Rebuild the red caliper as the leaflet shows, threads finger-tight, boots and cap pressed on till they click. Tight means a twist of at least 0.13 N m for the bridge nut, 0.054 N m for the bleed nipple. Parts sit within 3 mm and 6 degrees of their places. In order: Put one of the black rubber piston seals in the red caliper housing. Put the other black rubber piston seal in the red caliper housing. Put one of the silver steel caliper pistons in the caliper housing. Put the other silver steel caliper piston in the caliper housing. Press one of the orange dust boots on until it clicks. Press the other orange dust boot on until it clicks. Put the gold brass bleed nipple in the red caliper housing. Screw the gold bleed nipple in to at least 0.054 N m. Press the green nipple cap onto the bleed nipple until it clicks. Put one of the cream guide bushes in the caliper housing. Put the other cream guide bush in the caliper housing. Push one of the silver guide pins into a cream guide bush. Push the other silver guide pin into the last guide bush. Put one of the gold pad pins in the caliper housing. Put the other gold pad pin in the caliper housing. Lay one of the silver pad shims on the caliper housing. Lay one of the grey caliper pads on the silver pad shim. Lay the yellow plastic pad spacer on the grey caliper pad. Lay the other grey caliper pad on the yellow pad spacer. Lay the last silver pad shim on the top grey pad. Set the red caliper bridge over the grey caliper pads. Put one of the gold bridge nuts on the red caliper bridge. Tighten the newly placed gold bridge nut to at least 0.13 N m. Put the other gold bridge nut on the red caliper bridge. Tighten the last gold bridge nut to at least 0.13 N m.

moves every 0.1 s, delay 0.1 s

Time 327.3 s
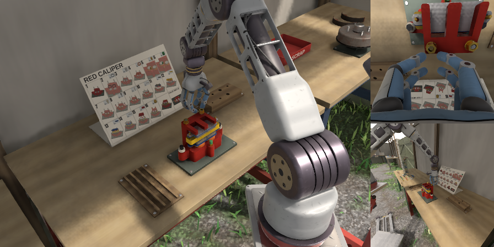C538 R498694527500600500425500434019t518481646i518516646m482519646r482482646e524568462

R511500490t501500500i500503501
R513500486
R511501485t502506499
R509501488t502509498i500501500
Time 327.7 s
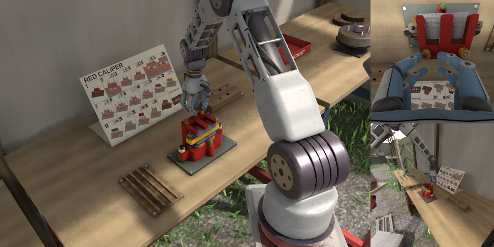C538 R500694523500600500425500434028t518474648i518518646m482519646r482482646e525565460

R515500504t501509498
R522500518t500505499
R513501518t499500500
R497500511
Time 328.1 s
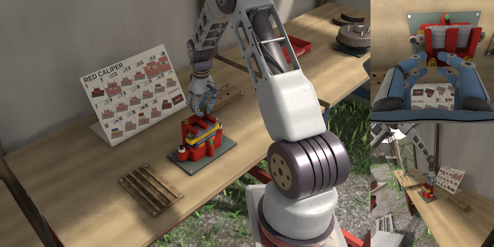C538 R507694524500600500425500434019t519483646i518519647m482519646r482482646e528564460

R489500509t499498500
R487499514
R489500516t500499500i500495499
R491500512i500491498
